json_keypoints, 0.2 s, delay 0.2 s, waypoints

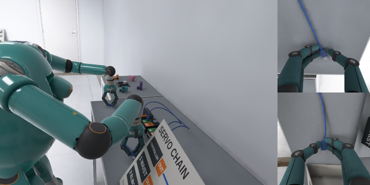R 438 -193 42, 2 1 -100, 100 0 2, 7, tips 0 -13 145, 12 10 146, -12 12 147. L 435 399 24, 1 2 -100, -100 3 -1, 22, tips 0 20 145, 12 -20 147, -12 -19 146. Base. Camera 227 -881 582, 29 89 -34, 96 -29 5
{"right": {"points": [436.2, -194.1, 161.9, 424.5, -193.5, 41.7, 451.5, -193.4, 42.1], "thumb": [0.0, -13.3, 144.9], "index": [11.5, 9.6, 146.1], "middle": [-11.5, 12.1, 146.8]}, "left": {"points": [434.1, 396.2, 144.3, 414.1, 399.2, 24.2, 455.8, 397.9, 24.5], "thumb": [0.0, 19.7, 145.1], "index": [11.5, -19.6, 146.6], "middle": [-11.5, -18.8, 146.3]}, "base": [0.0, 0.0, 0.000]}

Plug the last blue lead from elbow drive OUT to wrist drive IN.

{"right": {"points": [436.4, -194.1, 162.2, 428.2, -193.5, 42.1, 448.2, -193.5, 42.4], "thumb": [0.0, -1.0, 139.7], "index": [11.5, 0.1, 142.1], "middle": [-11.5, 0.3, 142.0]}, "left": {"points": [437.2, 405.5, 147.1, 416.6, 399.5, 27.1, 456.6, 413.9, 27.0], "thumb": [0.0, 19.5, 144.9], "index": [11.5, -19.2, 146.5], "middle": [-11.5, -18.8, 146.2]}, "base": [0.3, 0.4, 0.000]}
